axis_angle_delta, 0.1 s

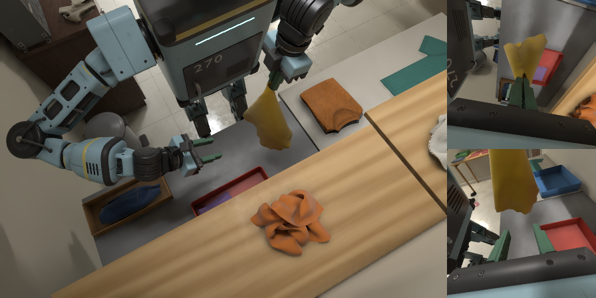R 303 -154 284, 1 86 -51, 100 -1 1, 45. L 301 33 469, -1 -21 -98, 100 -1 -1, 2. Base. Camera 610 -234 1045, -35 13 -93, 47 88 -6

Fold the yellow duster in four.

right position: 0.0 0.0 0.0
left position: 0.0 0.0 0.0; gripper: 0.3
base: 0.0 0.0 0.0
